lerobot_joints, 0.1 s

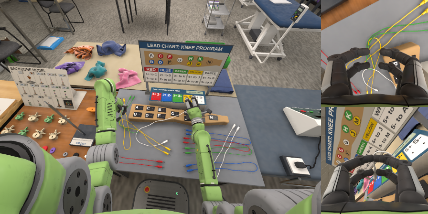R joints -6 -6 -5 102 98 -4 52, 618 -124 931, 99 17 3, 11 -51 -85, 0, tips 19 -7 132, 18 4 132, -18 10 131, -18 -10 131. L joints 15 -10 59 59 127 138 -90, 491 310 854, 0 0 -100, 93 -38 0, 19, tips 18 18 130, 18 -17 130, -18 -17 130, -18 17 130. Torso joints 706. Base. Camera 104 9 1542, 57 6 -82, 11 -99 0
{"right_j1.pos": -6.2, "right_j2.pos": -6.2, "right_j3.pos": -4.7, "right_j4.pos": 102.3, "right_j5.pos": 98.4, "right_j6.pos": -3.9, "right_j7.pos": 52.1, "right_grip.pos": 0, "right_thumb_x.pos": 18.6, "right_thumb_y.pos": -6.8, "right_thumb_z.pos": 132.3, "right_index_x.pos": 18.4, "right_index_y.pos": 4.2, "right_index_z.pos": 131.9, "right_middle_x.pos": -18.4, "right_middle_y.pos": 10.1, "right_middle_z.pos": 130.6, "right_ring_x.pos": -18.4, "right_ring_y.pos": -9.7, "right_ring_z.pos": 130.6, "left_j1.pos": 15.4, "left_j2.pos": -9.8, "left_j3.pos": 59.5, "left_j4.pos": 58.6, "left_j5.pos": 127.1, "left_j6.pos": 138.5, "left_j7.pos": -90.3, "left_grip.pos": 15, "left_thumb_x.pos": 18.4, "left_thumb_y.pos": 17.6, "left_thumb_z.pos": 130.5, "left_index_x.pos": 18.4, "left_index_y.pos": -17.2, "left_index_z.pos": 130.2, "left_middle_x.pos": -18.4, "left_middle_y.pos": -17.2, "left_middle_z.pos": 130.2, "left_ring_x.pos": -18.4, "left_ring_y.pos": 17.3, "left_ring_z.pos": 130.5, "t1.pos": 706.0, "forward.pos": 0.0, "left.pos": 0.0, "turn_left.pos": 0.0}

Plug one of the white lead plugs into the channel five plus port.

{"right_j1.pos": -0.4, "right_j2.pos": -1.0, "right_j3.pos": -9.4, "right_j4.pos": 100.8, "right_j5.pos": 108.5, "right_j6.pos": -15.5, "right_j7.pos": 31.5, "right_grip.pos": 0, "right_thumb_x.pos": 17.9, "right_thumb_y.pos": 4.4, "right_thumb_z.pos": 124.1, "right_index_x.pos": 18.4, "right_index_y.pos": -13.8, "right_index_z.pos": 118.9, "right_middle_x.pos": -18.4, "right_middle_y.pos": -5.9, "right_middle_z.pos": 120.6, "right_ring_x.pos": -18.4, "right_ring_y.pos": 6.3, "right_ring_z.pos": 120.6, "left_j1.pos": 15.4, "left_j2.pos": -9.8, "left_j3.pos": 59.5, "left_j4.pos": 58.6, "left_j5.pos": 127.1, "left_j6.pos": 138.5, "left_j7.pos": -90.3, "left_grip.pos": 15, "left_thumb_x.pos": 18.4, "left_thumb_y.pos": 17.7, "left_thumb_z.pos": 130.5, "left_index_x.pos": 18.4, "left_index_y.pos": -18.1, "left_index_z.pos": 130.4, "left_middle_x.pos": -18.4, "left_middle_y.pos": -18.1, "left_middle_z.pos": 130.4, "left_ring_x.pos": -18.4, "left_ring_y.pos": 18.1, "left_ring_z.pos": 130.4, "t1.pos": 706.0, "forward.pos": -0.1, "left.pos": 0.0, "turn_left.pos": 0.0}
